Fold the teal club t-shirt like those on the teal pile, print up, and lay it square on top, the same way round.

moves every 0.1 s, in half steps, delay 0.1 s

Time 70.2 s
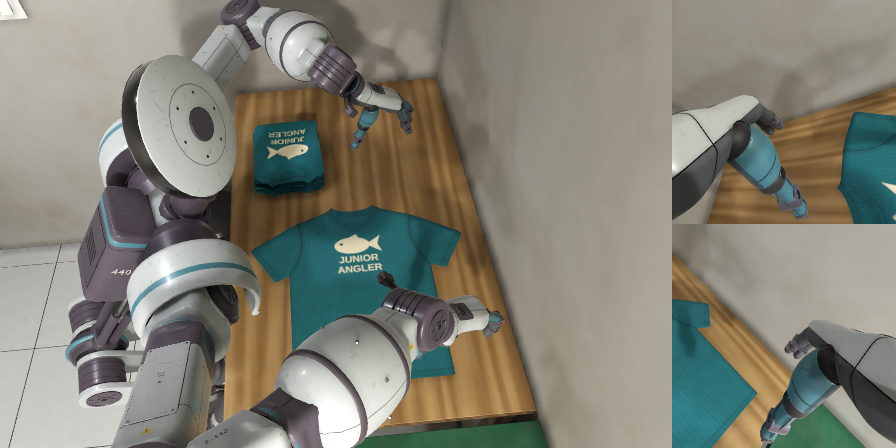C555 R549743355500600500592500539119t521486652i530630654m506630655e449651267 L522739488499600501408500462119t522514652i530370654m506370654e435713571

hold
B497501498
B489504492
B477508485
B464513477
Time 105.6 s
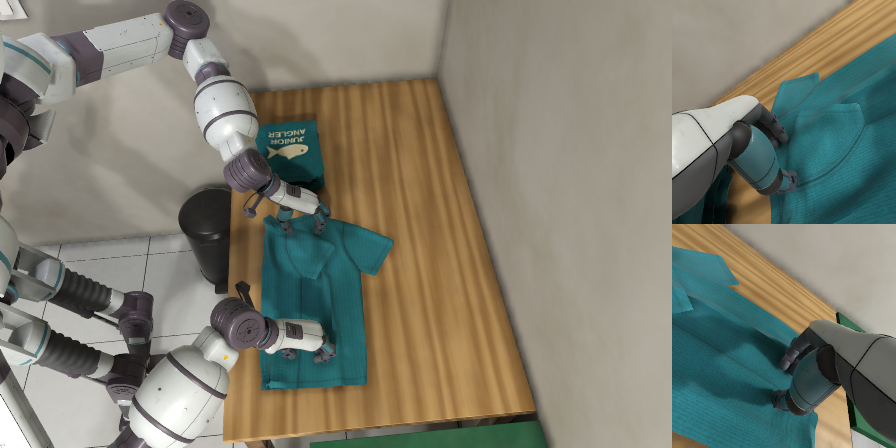C555 R475790368499600500600501508038t521529653i529587654m506587654e375756279 L471791455500600500400500491053t521478653i529405655m506405654e396707554

hold
R498504501501500502500t500498500i500502500m500502500 L498504501501500502500t501501500i500499500
R496504499499500503500t500493500i500505500m500505500 L496506499499500504500t501506500i500496500m500496500
R494504500499500503500t500488500i500509500m500508500 L494506500t501511500i500492500m500493500
R494504500t500484499i501513500m500510500 L492504501t501516500i500490500m500490500
R494504500t500482499i501517500m500514500 L492504501t500519499i500487499m500486500
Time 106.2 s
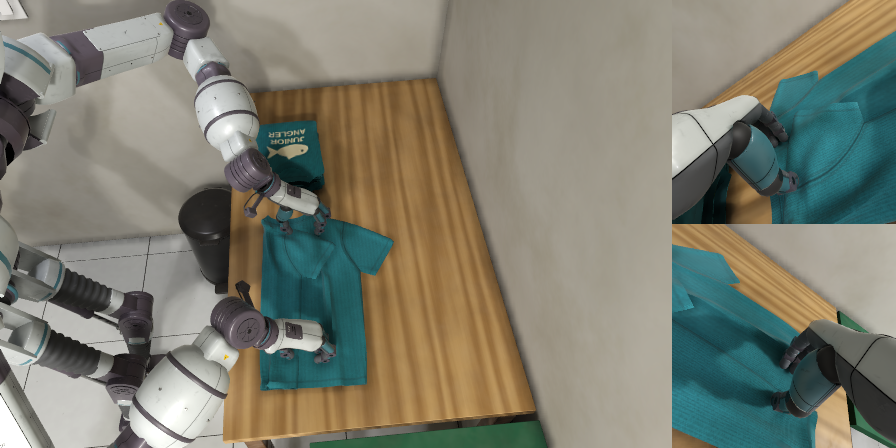C555 R474790368498600500600502508047t521524653i529591654m506592654e375756279 L470792455498600499400498491060t522482653i529402655m506402654e396707554

R493504498t500481499i501519500m500516501 L493504498t500520499i500484499m500483500
R493504498t500485499i500516499m500514500 L493504498t500520498i501482499m500481500
R494504500t500492500i500511499m500510500e497494492 L494504500t500518497i501482498m500480499
R494504500t500504501i500501500m500503500 L494504500t500513498i501486498m500484499
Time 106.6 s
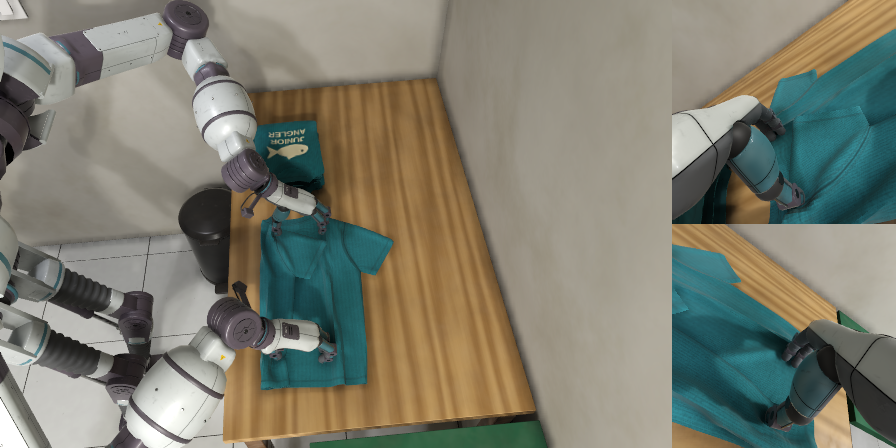C555 R472790368498600500600502508087t521502652i530611654m506608654e374756278 L468792455498600500400498491101t522505652i530383654m506384654e396707555

R496504499t501522501i500486501m500492500 L494502500t500502500i500494499m500489499
R493504498t502536498i499474500m500485499 L494502500t500492502i499505501m499496499
R493504498t502540495i499471498m500483499 L494502500t500482504i499512503m500504501
R493504498i500477497m500485499 L494502500t500472504i499519504m500512502
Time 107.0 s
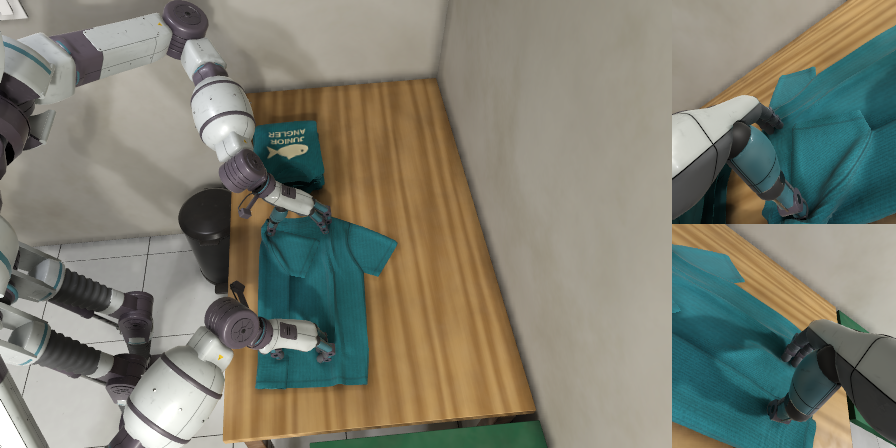C555 R471790368499600500600501508062t522520653i530601655m506604654e373755277 L467792455498600500400498491119t522512652i530372653m506369653e395707555

R493504498t500513497i500486498m500487499 L494502500t501462502i500525503m500518502
R494502500t499500501i500494500m500490500 L494504500t501473500i500518501m500513501
R496500499t499493503i500500501m500494501 L492506501t500487499i500509499
Rt499492503m500496501 L492508501t500487496i500516497m500517499
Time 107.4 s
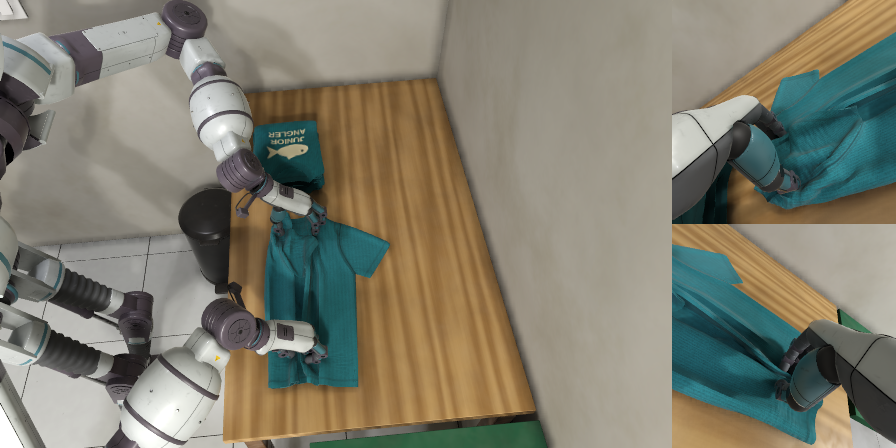C555 R469791368498600500600502508017t523545649i529579652m506586652e372755277 L465791454498600499400498491068t522479655i530396657m506385655e394707556

Rt499494502i500501501m500497501 L494508500t500494498i500511498m500515499
Rt499496501m500497501 L494506500t500498498
Rt499496501 L494504502t500501500i500503500m500506500
Rm500498500 L496504501t500502500i500502500
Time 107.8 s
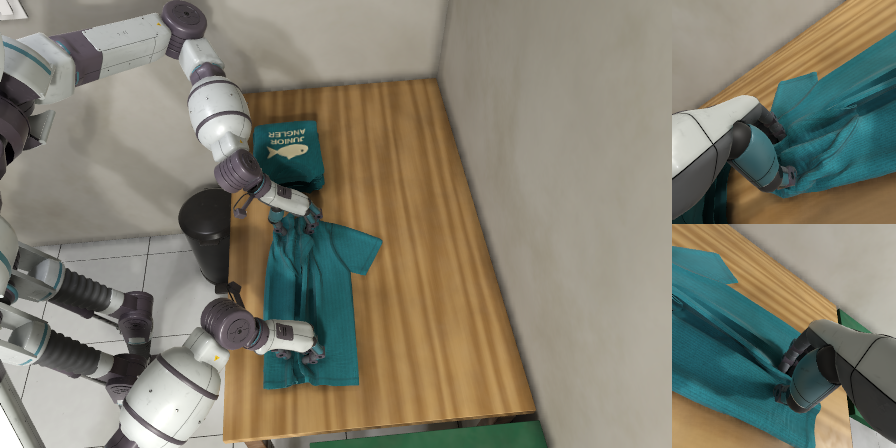C555 R469790368498600500600502508022t522538652i529580654m506582654e372755276 L464792454498600499400498491046t522470652i529408654m506401654e394708556

Lt499503501
L498504501t499502501m500502500
Rt500498501
hold
Ri500501501 Lm500501500
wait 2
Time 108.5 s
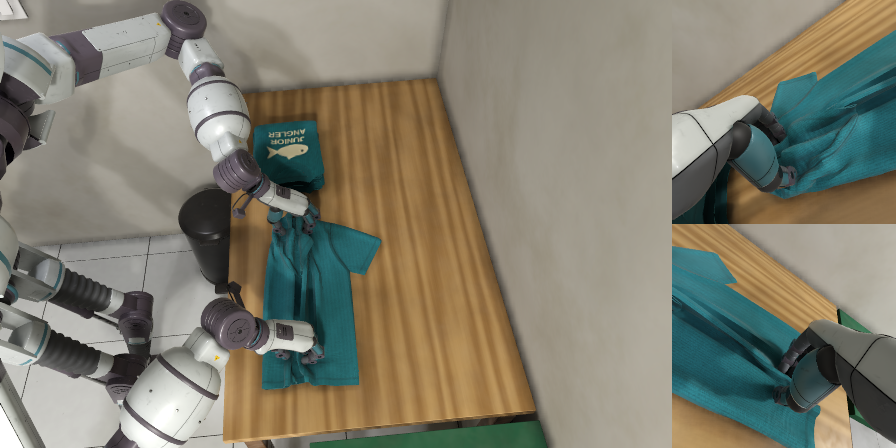C555 R469790368498600500600502508024t522536653i529580654m506580654e372755276 L464791454498600499400498491043t522471653i529409654m506406654e394708556

R500496500t500497500i500502500m500501500 L498496501t500504500
R500486500t500495500i500505500m500504500 L498486501501500497500t499506500i500498500e503490501
R502474499501500497500t500494500i500506500m500506500 L501476502t500506500i500497500
R502466499 L503468501t500504500
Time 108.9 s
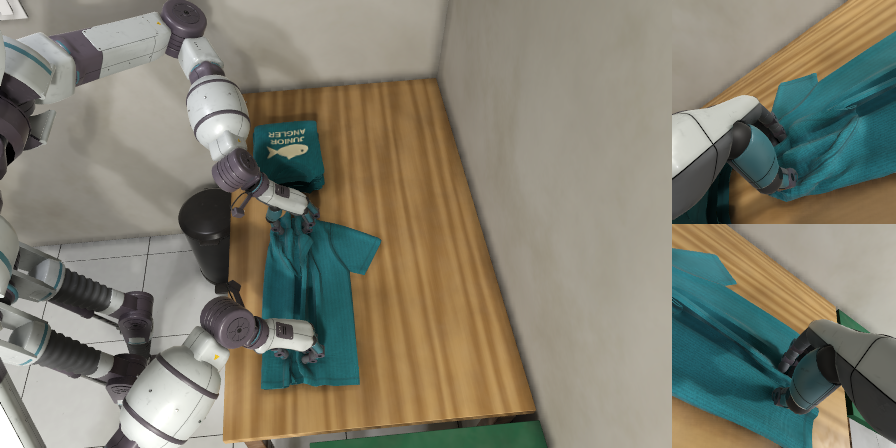C555 R469788368498600500600502508030t522532653i529583654m506583654e373755276 L463790454499600500400499491048t521475653i529408654m506406654e394707556

R500462500 L500464500
R501458502499500498500t500499500 L500458500499500498500
R504456501 L502456499
R506456498 L504454501e506474504
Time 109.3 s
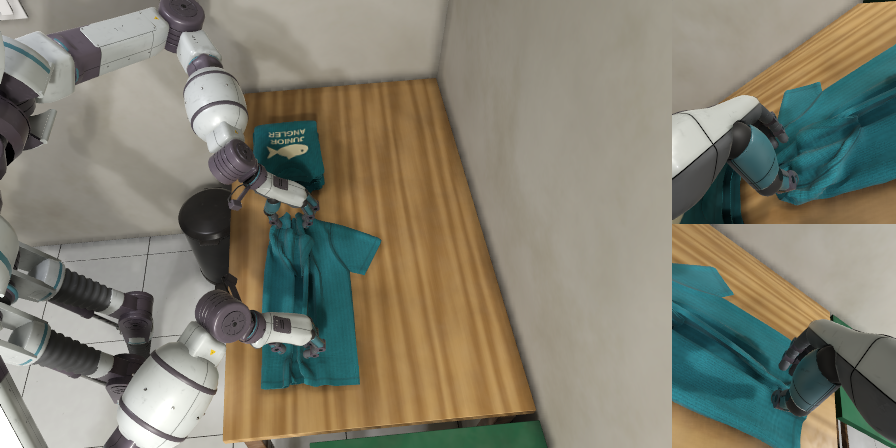C555 R469780368500600500600500508036t522529653i529586654m506586654e375753276 L464782455500600500400500491051t521478653i530406654m506406654e393704557

R509456497 L508456499
R511458494 L511456501
R513458494e522480495 L511460501
R510462492e519480494 L511460503
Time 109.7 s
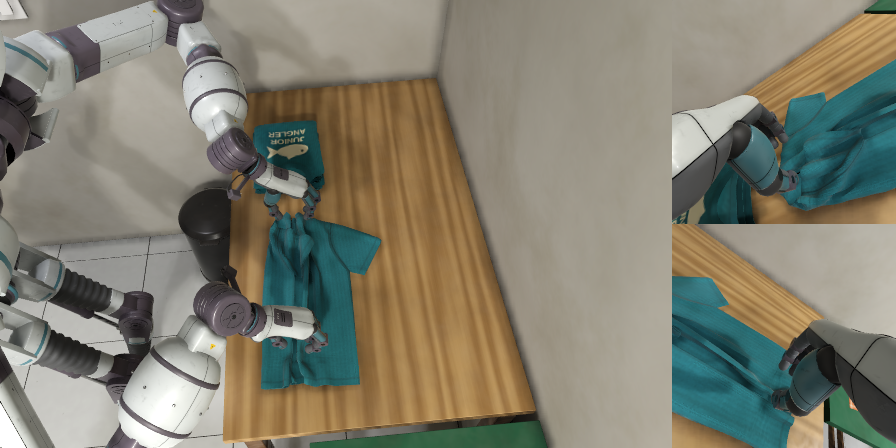C555 R471771367500600500600500508037t522529653i529586654m506586654e379751276 L465773455500600499400500491052t521478653i530406654m506406654e394699558

R510468492 L509468501
R508476493 L506476500
L506486500
R502496499
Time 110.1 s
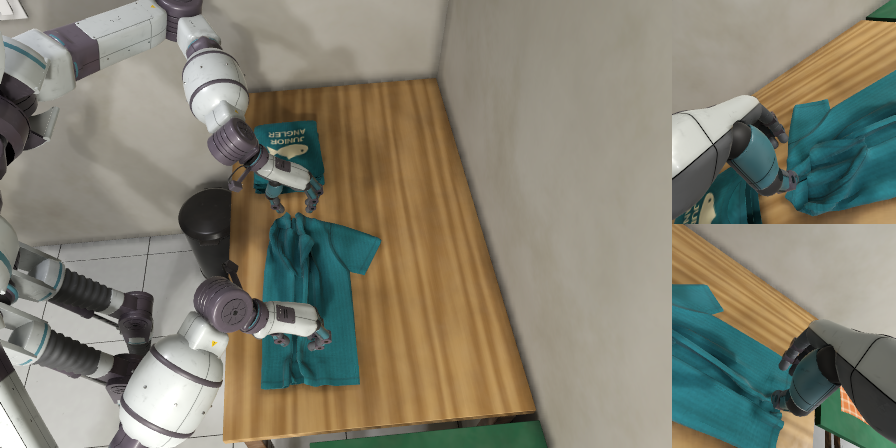C555 R473765366500600500600500508037t522529653i529586654m506586654e382748275 L467766455500600499400500491052t521478653i530406654m506406654e395696559

hold
hold
R513502496t500501500i500499500m500499500 L509500501500506500500t500498500i500501500m500501500
R528504489t500505500i500496500m500496500 L520502502500512500500t500495500i500505500m500504500
R541508484t500509498i500495499m500498499 L533508504500516500500
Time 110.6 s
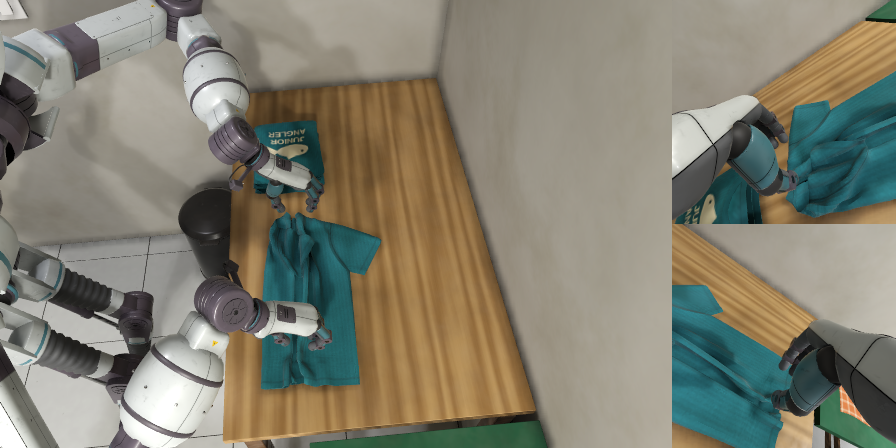C555 R474765365500600500600500508036t522529653i529586654m506586654e383748275 L468766455500600500400500492051t521478653i530406654m506406654e395696559

R544514481t499500500i501500500m500500501 L537514504500518500500t500496500i500505500m500504500
R548520480t500500501i500499501m500499501 L539518504499520498500t500501500i501500500m500500501e502494499
R548524480501500497500t501509498i500493499m500496499 L539520504499522498500t500492499i500505499m500502500
R547526482t500499500i500499500m500498499 L539526504499524498500t500501500i500501500m500501500
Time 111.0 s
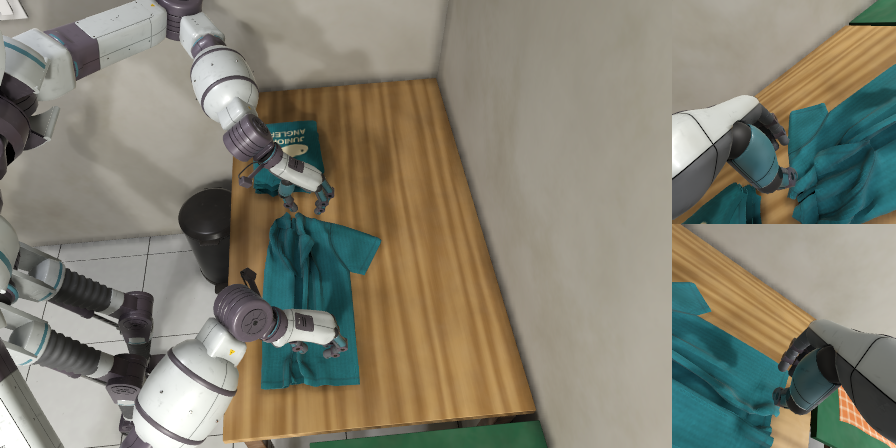C555 R483768362499600500600501508031t521533653i530584654m506584655e385747276 L475769455500600500400500505042t522473653i530412654m506410654e395695559

R545530483t500498500i500501500 L537530504499522496500t500499500
R539534485499500496500m500501501 L535534505499520496500t501487498i500508499m500506499
R534538487 L531536504499520496500t500501500i500500501m500501500
R526540489501500496500 L526540502499518498500t500497500i500503500m500502500
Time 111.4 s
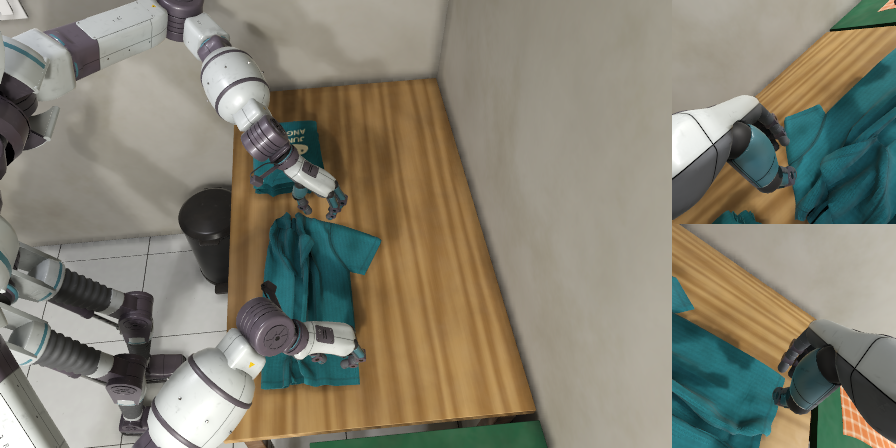C555 R492774358501600500600499508027t521534653i530582654m506582654e386748277 L483775456501600500402501521034t522468652i530415654m506413654e396696558

R522540491 L522540501499514498500t499507502i500496501m500499501e506508494
R516538492 L517538501499512498500t500503501e506506494
R511530496 L513530502499510496500i500497500e503506497
R506518498499500498500 L504520501t500501500
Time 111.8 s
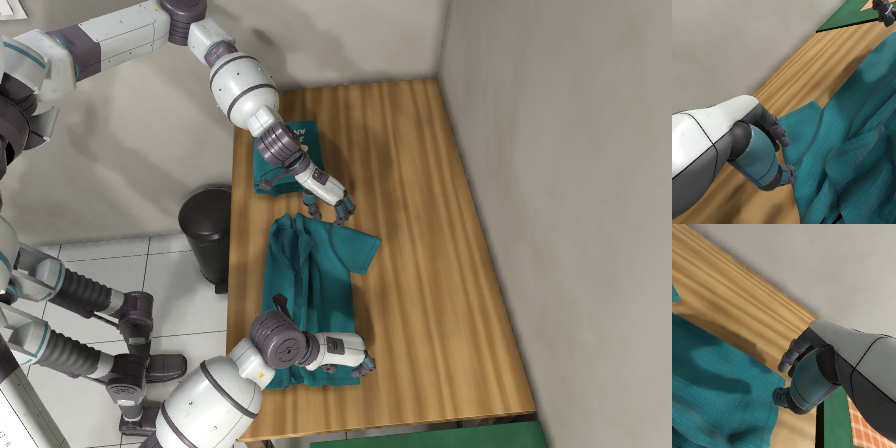C555 R497781356502600500600498508028t521534653i530582654m506583654e385750279 L488783457502600500405502532035t521470653i530414655m506413655e397697556

L501508502
hold
L500498500
R500502500
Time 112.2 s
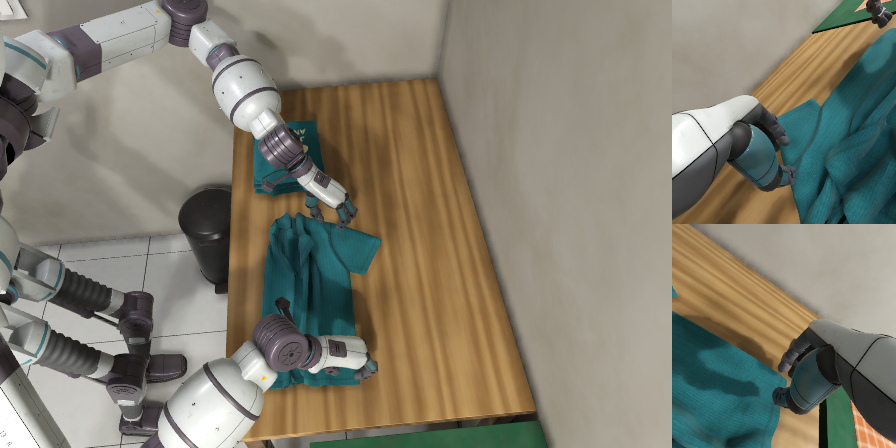C555 R498784356503600500600497508028t521534653i530582654m506583654e384751279 L489785457504600499406504534037t521470653i530413655m506413655e397698556

R502504499 L502504499
R502508499 L500508500
R502514499 L499514498501500502500
R503516501501500502500 L499514498
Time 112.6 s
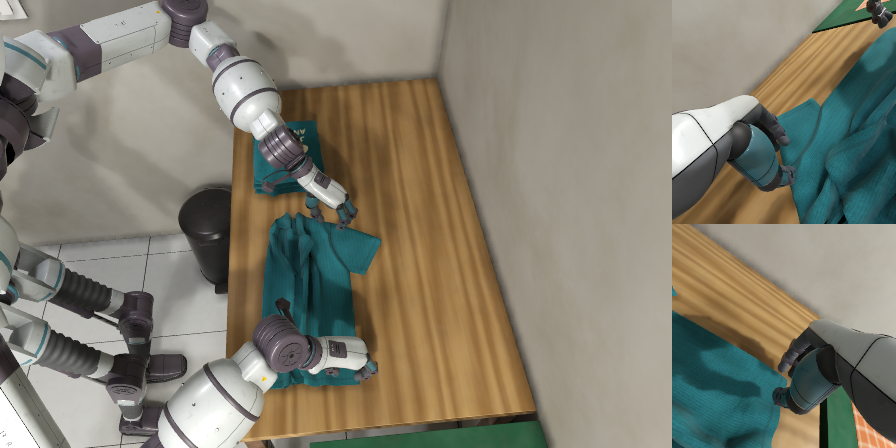C555 R498784356503600500600497508028t521534653i530582654m506583654e384751279 L489786457503600499406504534037t521470653i530413655m506413655e397699556

R503518501 L499516498
R503518501 L502518499
R502518499 L502518499501500502500
R504514499 L500516500
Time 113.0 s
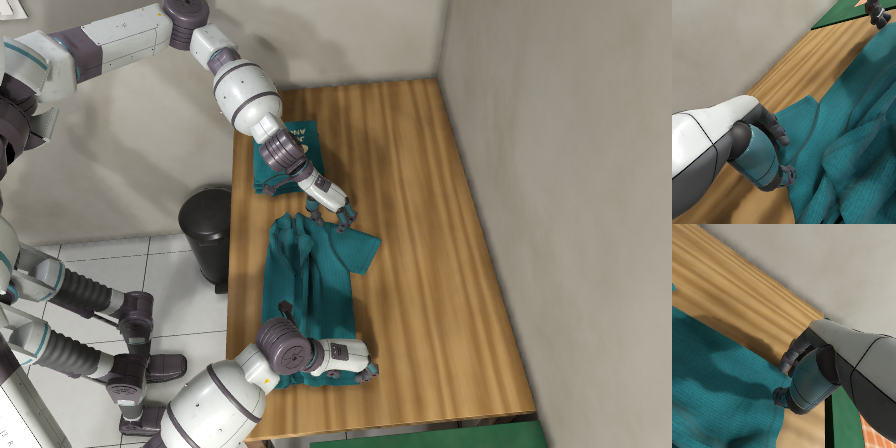C555 R499788356502600500600498508028t521534653i530582654m506583654e384752280 L489789456503600499406503534037t521470653i530413655m506413655e398700555

R504512499501500502500 L499512498
R502512499 L499512498
R500506500498500501500t500500501
hold
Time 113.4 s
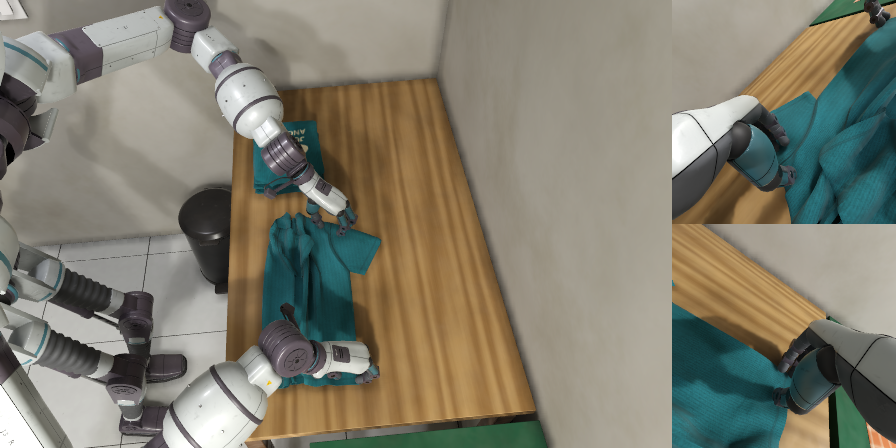C555 R499790356501600501600499508028t521533653i530582654m506582654e384753281 L489792456502600499406502534037t521471653i530413655m506413655e399701554

hold
R502508499 Lt501501500
hold
Rt500502500i500499500m500498500 Lt501498500i500502500m500502500
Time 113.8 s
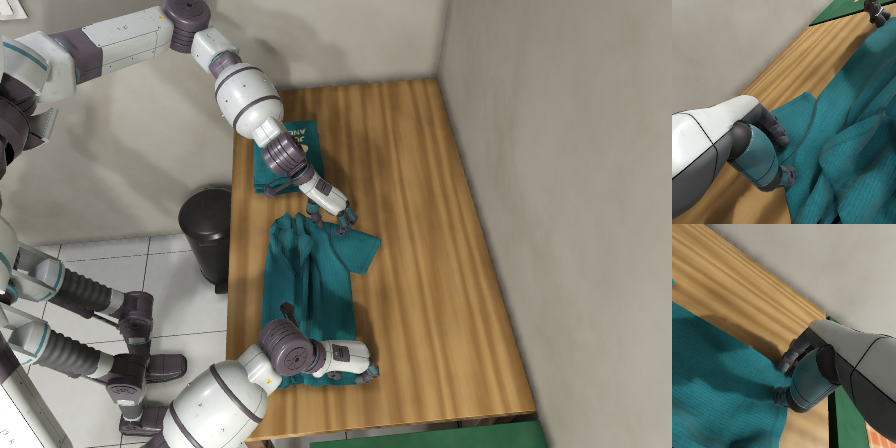C555 R499790356501600500600499508027t521534653i530582654m506582654e384753281 L488792456502600500406502534037t521470653i530413655m506413655e399701554

Rt500506500i500496500m500495500 Lt501496500i500505500m500506500
L502506499
Rt500506500i500495500m500495500 Lt500496500i500505500m500506500
Rt500506499i500495500m500495500 Lt500496500i500505500m500506500
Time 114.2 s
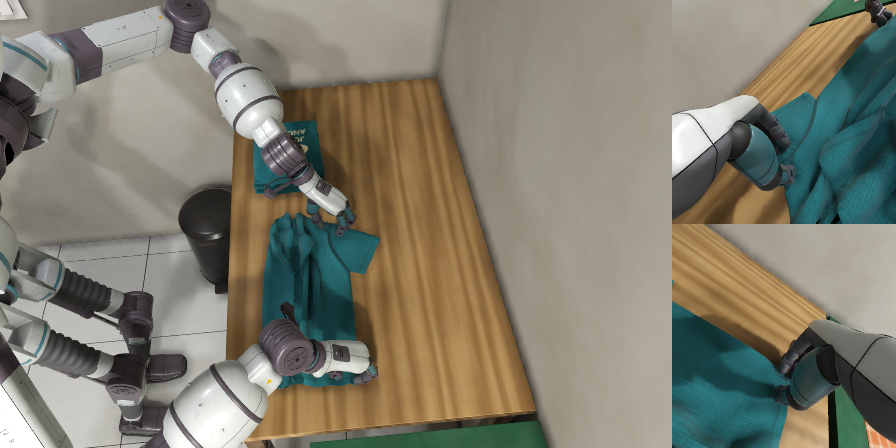C555 R499790356501600500600499508020t521538654i530578654m506578654e384753281 L488792456502600500406502534030t521468653i530418655m506419655e399702554

Rt500506499i500495500m500495500 Lt500496500i500505500m500506500
Rt500506500i500495500m500495500 Lt500495500i500505500m500506500
Ri500495500m500495500 Li500505500m500506500
Rt500505500i500495500m500495500 Lt501495500i500505500m500506500
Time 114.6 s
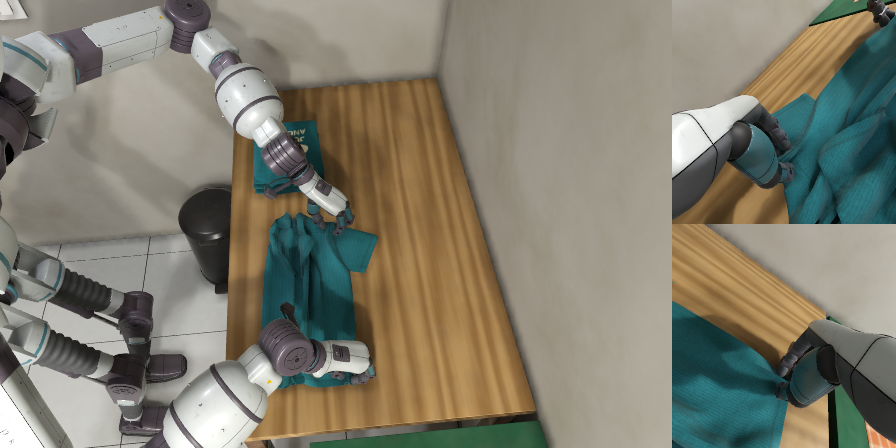C555 R499790356501600500600499508007t521543654i530571655m506571655e384753281 L488792456502600500406502534018t521464653i530424655m506427655e399702554

Rt501506500i500495500m500495500 Lt501495500i500506500m500506500
Rt501507500i500494500m500495500 Lt501495500i500506500m500506499
Rt501502500i500494500m500495500 Lt500494500i500506500m500506500
Ri500493499m500494500 Lt500494500i500506500m500506500
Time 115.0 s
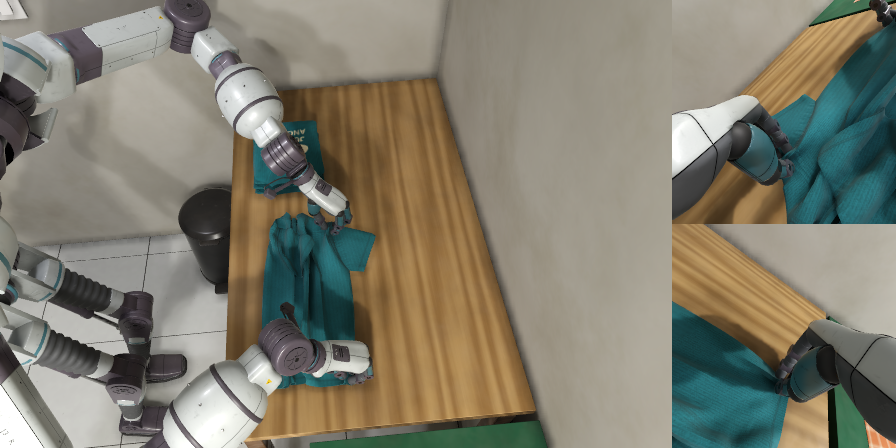C555 R499790356501600500600499508000t521546654i530567655m506566655e384753281 L488792456502600499406502534008t521460653i530430655m506434655e399702554

Rt501512496i500493497m500497498 Lt500494500i500507500m500505500
Rt503528490i499485493m501493495 Lt500494500i500507499
Rt505541482i499477488m501489493 Lt500493500
Rt506543480i499473487m501488493 Lt501490497i500507498m500504498
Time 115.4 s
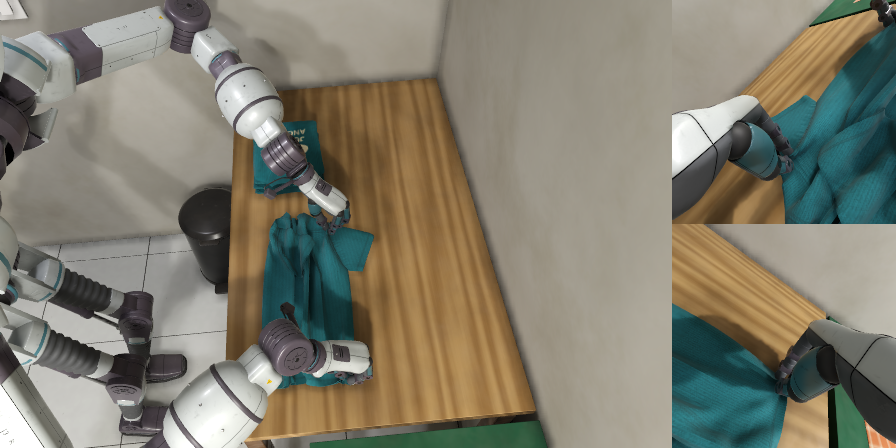C555 R499790356501600500600499508000t521547654i529566655m506564654e384753281 L488791456502600499406502534000t521456654i530436655m506438655e399702554

Ri499473487 L501508502t503475491i499517493m501509495
Lt505462483i498526488m501513493
Lt505459480i497528486m501514492
Lt505459481
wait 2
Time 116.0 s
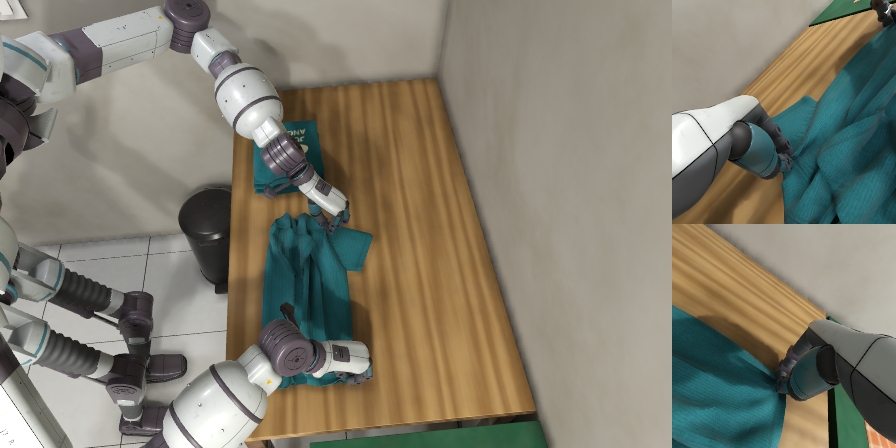C555 R499790356501600500600499508000t522549654i531566655m506563653e384753281 L488792456502600499406502534000t521453654i531438655m506439655e399702554

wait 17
R500496500 L501496502500498500500
R500482500e504488492 L499484503500496500500
R498466501 L497468505500494500500
R496456499 L493458504500494500500i497526487
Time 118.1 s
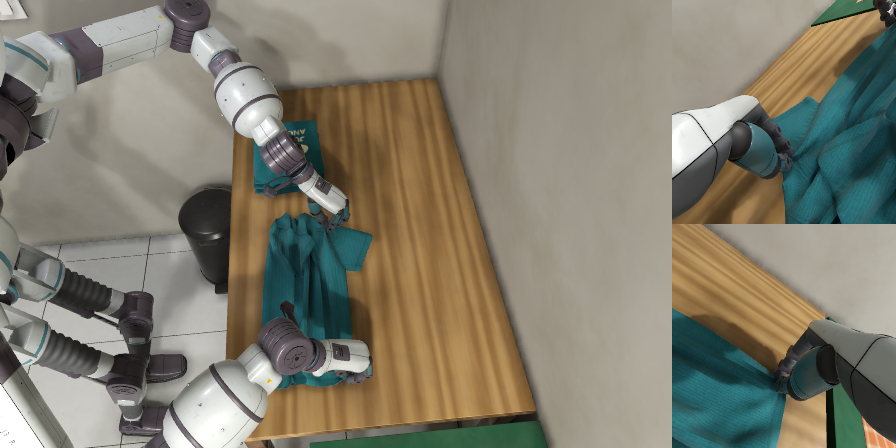C555 R500788356501600500600499508000t522549654i531566655m506562653e385752280 L488790456502600499405502532000t521453654i531439655m506439655e398701555

R491452499 L489456506500492500500
R491446499 L489454506500490500500e495478510
R491446499501500502500 L491452505501490502500
R489448499 L492454501501490502500
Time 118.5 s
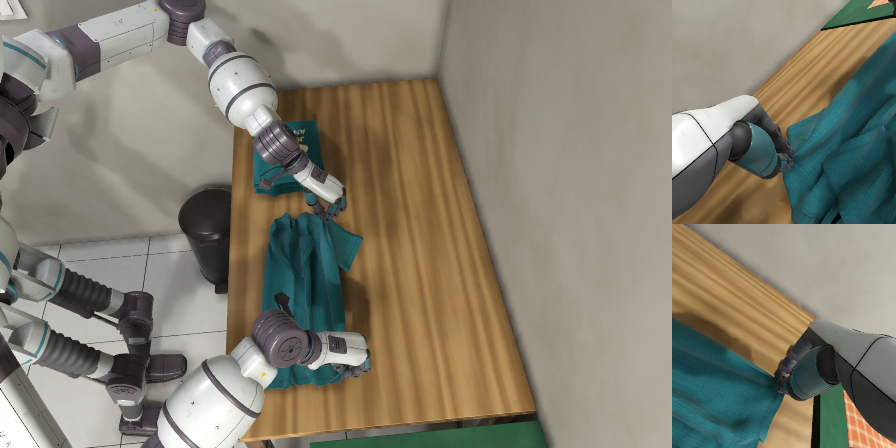C555 R498777356502600500600498508000t522549654i531566655m506562653e386749278 L486780458502600499404502527000t520453654i531439654m506439655e396698557

R489452497 L490458501501490502500
R487456500501500502500 L491462503501490502500
R489464499 L492466503501492502500
R491472499499500503500 L494474502501494502500
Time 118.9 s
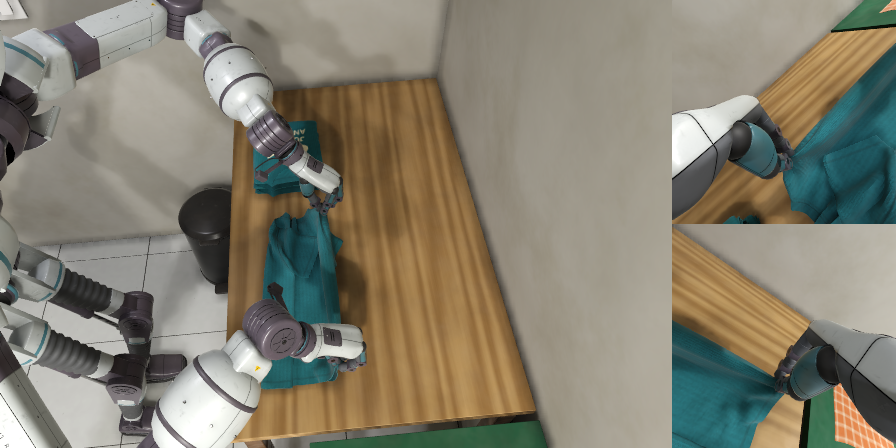C555 R495768356501600500600499508000t522549654i531566655m506562653e388746277 L484771458501600500402501520000t520453654i530439654m506439655e396694558

R496486499 L496488501501496502500
L498498501501498502500
hold
hold
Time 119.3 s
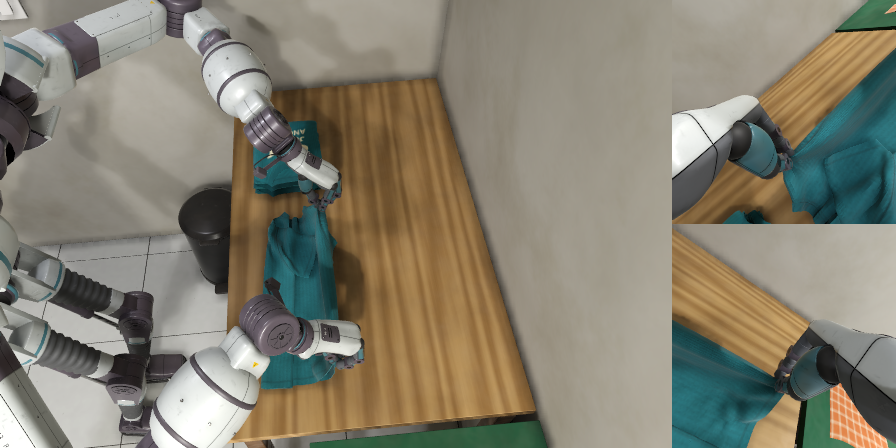C555 R494765356500600500600500508000t522549654i531566655m506562653e389745276 L484769458500600500402500517000t520453654i530439654m506439655e396693559

hold
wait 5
R496488499 L498490501500498500500e501490502
R494476500 L494480502500496500500e499486503
R491464499 L492470501500496500500e497484505
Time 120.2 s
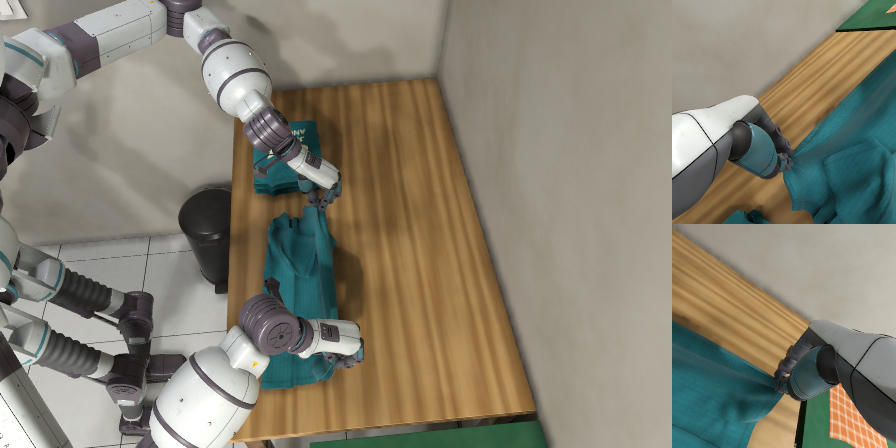C555 R494763356500600500600500508000t522549654i531566655m506562653e389745276 L484768458500600500401500517000t520453654i530439654m506439655e396693559

R489460497 L492466501500494500500e497486505
R485456499 L490464501500494500500e497486505
R485450499500498500500e509476489 L489458499500494500500e497482505
R482448497 L485454501501494502500
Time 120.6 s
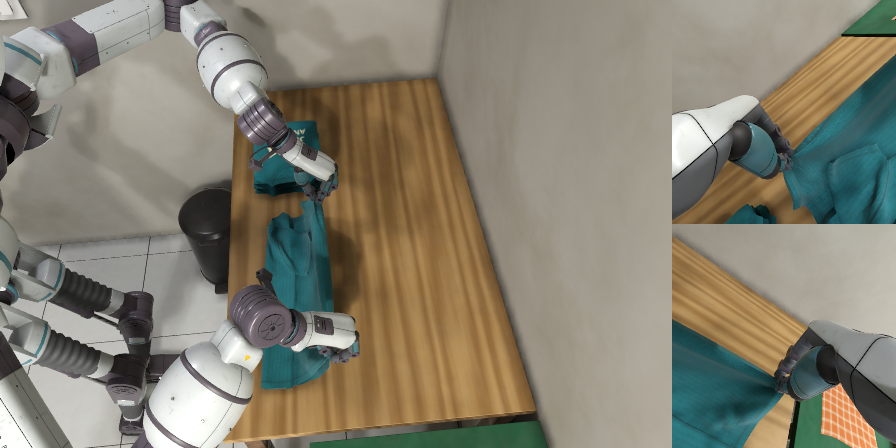C555 R491755356500600500600500508000t522549654i531566655m506562653e391742275 L481761458500600500401500513000t520453654i530439654m506439655e395689560

R482440497 L485448501501494502500
R480440498 L482448502501494502500
R478436499501498502500 L482444502500492500500
R476434497 L479442501500494500500
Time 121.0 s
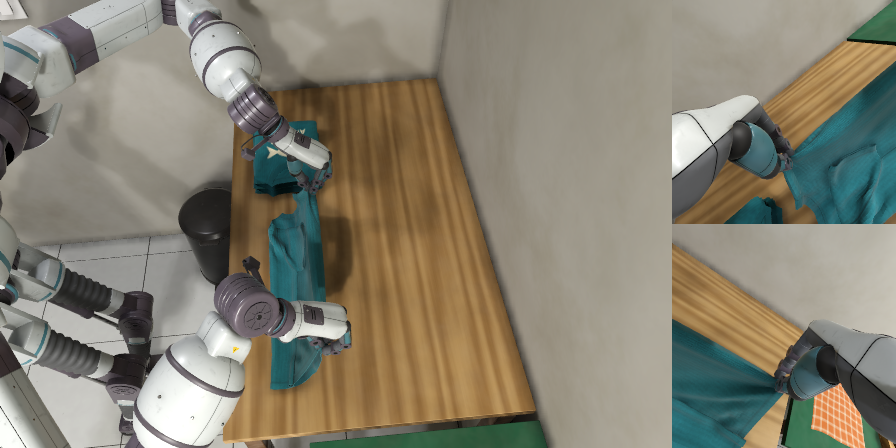C555 R487743355500600500600500509000t522549654i531566655m506562653e393738273 L478750458500600500400500508000t520453654i530439654m506439655e394686561

R476434497 L478438499500494500500e496472506
R473432496500498500500 L476436497e496468506
R472430497 L474434498503496501500e497466505
R470430497 L472432499501494502500e497468503
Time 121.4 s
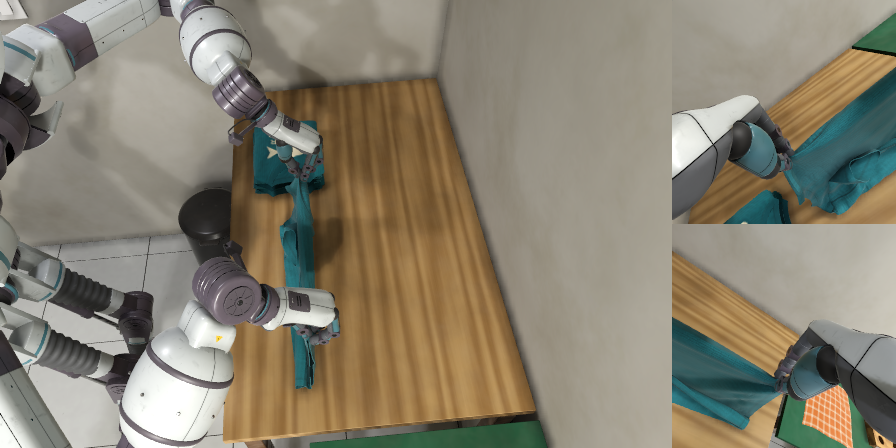C555 R481728354500600500599500511000t522549654i531566655m506562653e396732271 L473736458500600500400500504000t520453654i530440654m506438655e392679563

R470428497501498502500e520464491 L470428497e495466504
R468428498501496502500e517440475 L468430498500496500500e493468504
R468432498e513432470 L466430499e493468504
R467430496500498500500e508422466 L465430497501498502500e493466504
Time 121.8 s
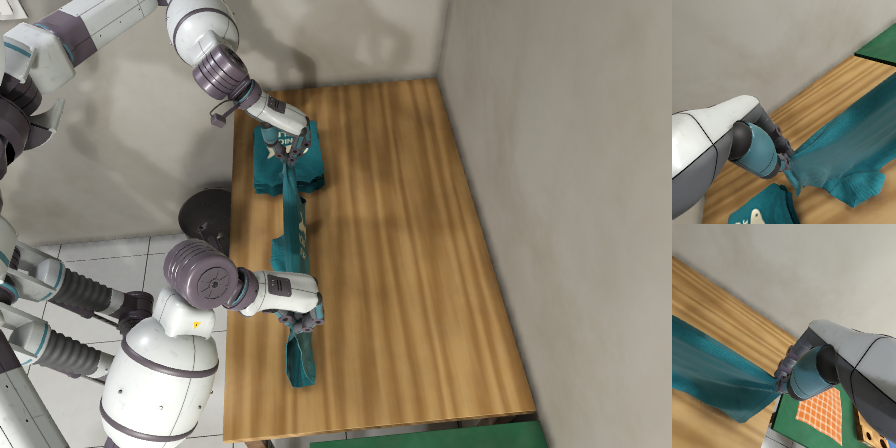C555 R474713354500600500599500512000t522549654i531566655m506562653e400721267 L466721458501600500400501501000t520453654i530440654m506438655e391672564

R467432496500498500500e504428469 L465430495501498502500
R465436497501496502500e500424468 L463432497
R465440497501496502500e499432473 L463432497
R467442496501496502500e494428470 L461434498
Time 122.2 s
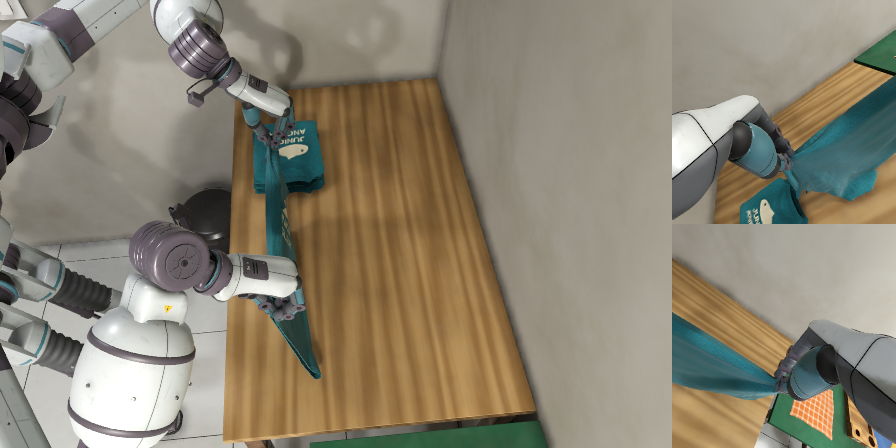C555 R468702354500600500599500514000t522549654i531566655m506562653e400710262 L459709457500600500400500500000t520453654i530440654m506438655e390667564

R465444497501496502500e494440477 L461438496
R467444496e500454487 L461440496
R468448498500498500500e498454488 L463444496
R470454497e492452484 L465448497
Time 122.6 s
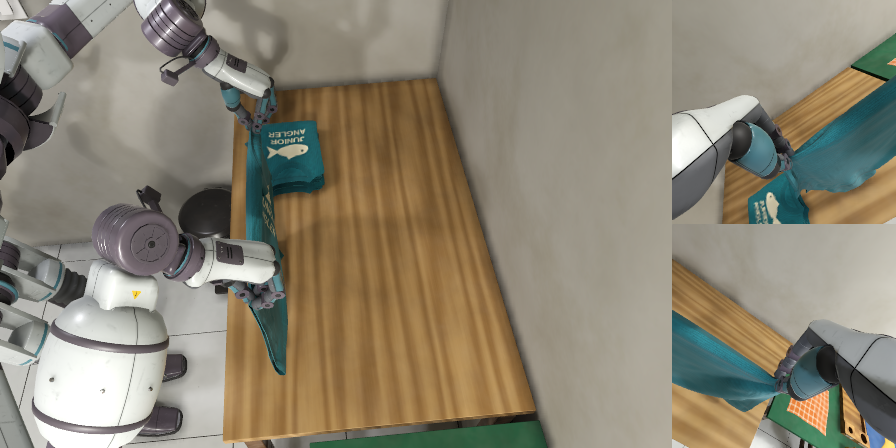C555 R460689353500600500599500516000t522549654i531566655m506562653e400695257 L450694456500600500400500500000t520453654i530440654m506438655e387659565

R470454497e494456487 L468452498
R472458497e494462487 L470458497
R474462498e491460486 L472462499
R476468497e492466490 L476468497
